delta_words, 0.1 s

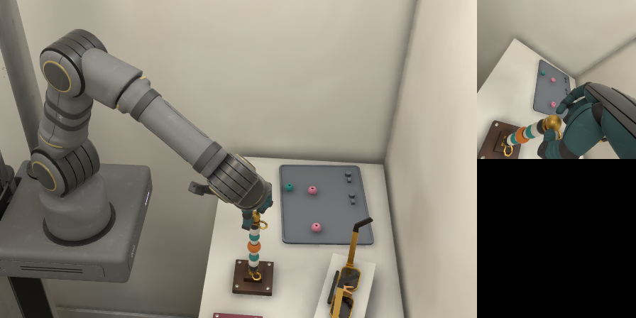R 32 826 803, 0 100 0, 50 0 86, 16, tips 14 19 91, 14 59 92, 6 37 62. Base. Camera 1824, 0 65 76, 100 0 0

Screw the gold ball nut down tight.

R left 1 down 1 ccw 37t500500499i500500500m500500500 B500500500
